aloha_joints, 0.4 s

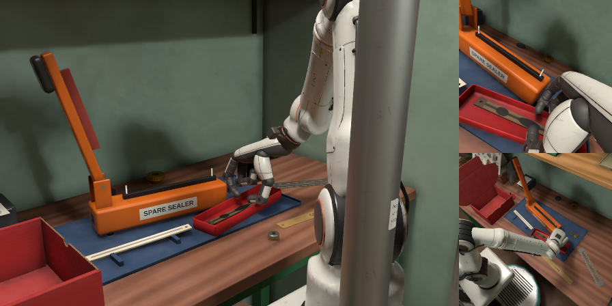R joints 38 10 126 50 48 -101, 518 -159 32, 1 24 -97, 99 11 4, 16, tips 25 40 154, 26 90 156, 9 64 89, -13 60 79, -32 59 72. Torso joints 459. Camera -309 541 507, 75 -59 -30, -62 -78 -1
[0.670, 0.173, 2.196, 0.880, 0.833, -1.770, 0.11, 0.025, 0.040, 0.154, 0.026, 0.090, 0.156, 0.009, 0.064, 0.089, -0.013, 0.060, 0.079, -0.032, 0.059, 0.072, 0.459]

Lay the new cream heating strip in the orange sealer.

[0.667, 0.106, 2.178, 0.787, 0.879, -1.674, 0.10, 0.025, 0.042, 0.154, 0.025, 0.091, 0.156, 0.009, 0.063, 0.097, -0.014, 0.058, 0.085, -0.031, 0.057, 0.077, 0.460]
